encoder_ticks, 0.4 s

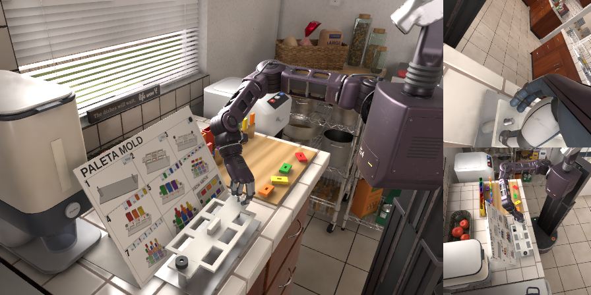R joints 93 33 -109 97 128 -55 -85, 431 -17 78, 11 8 -99, -62 78 0, 35, tips 13 15 104, 20 63 105, 5 63 105, -9 34 55, -18 33 48. Torso joints 729. Base. Camera 473 739 643, 2 -88 -48, -100 -4 3
3106,2423,808,3150,3503,1421,1080,35,13,15,104,20,63,105,5,63,105,-9,34,55,-18,33,48,729,0,0,2048

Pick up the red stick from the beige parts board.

3107,2395,807,3112,3524,1380,1092,35,12,16,104,20,63,105,6,63,105,-9,34,55,-18,33,49,729,0,0,2048
